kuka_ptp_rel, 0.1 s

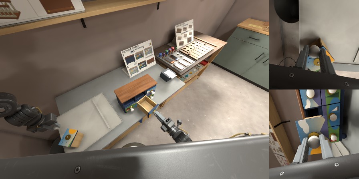R joints 11 49 -96 114 60 6 112, 351 -175 180, 83 56 -4, 0 -7 -100, 26. L joints 74 80 -101 124 -69 -17 157, 312 474 192, 0 1 -100, 43 -90 0, 26. Torso joints 908. Base. Camera 122 -6 795, 59 -5 -81, -8 -100 0

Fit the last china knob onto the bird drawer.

R: PTP_REL {A1 0.11, A2 -1.30, A3 0.76, A4 -1.29, A5 0.26, A6 -0.07, A7 0.22}
R: GRIP(0.3)
L: PTP_REL {A1 -1.67, A2 -1.32, A3 -0.71, A4 3.22, A5 0.19, A6 -3.06, A7 3.77}
L: GRIP(0.0)
